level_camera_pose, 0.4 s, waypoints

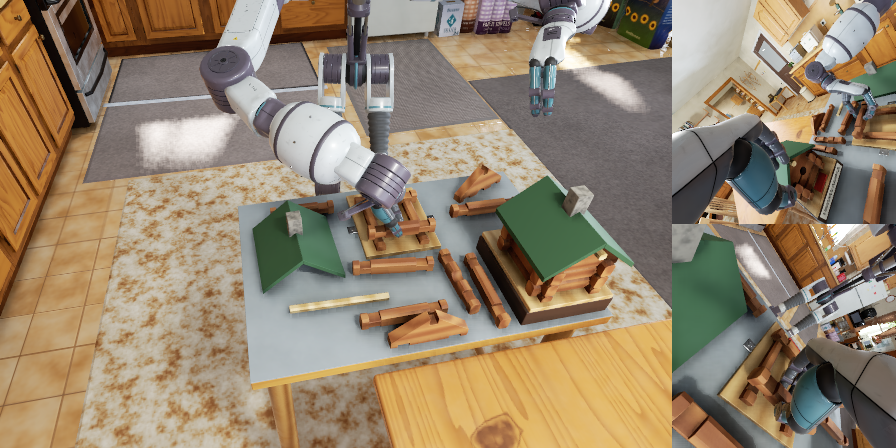R 141 760 781, 41 91 -2, -16 9 98, 18, tips 21 40 152, 30 79 155, 6 79 155. L 456 510 910, 12 94 -32, 42 25 87, 36, tips 21 -29 154, 30 -86 154, 6 -86 154. Base. Camera 823, 0 69 72, 100 0 0
R535690445541591498484509598018t500500500i500500500m500500500 L614628478512594468542525587036t500500500i500500500m500500500 B500500500

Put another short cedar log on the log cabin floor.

R535694445542591498483510598003t504529489i499478492m501489495
